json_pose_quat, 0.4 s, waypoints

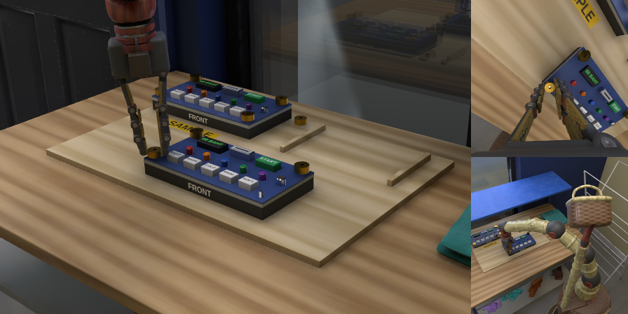R 515 465 74, 4 -6 -100, 90 -44 7, 22. Base. Camera -6 -603 589, 49 76 -42, 83 -55 -3
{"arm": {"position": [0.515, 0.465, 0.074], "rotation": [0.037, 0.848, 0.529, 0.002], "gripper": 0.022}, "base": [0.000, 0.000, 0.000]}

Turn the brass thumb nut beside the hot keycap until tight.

{"arm": {"position": [0.514, 0.465, 0.074], "gripper": 0.037}}
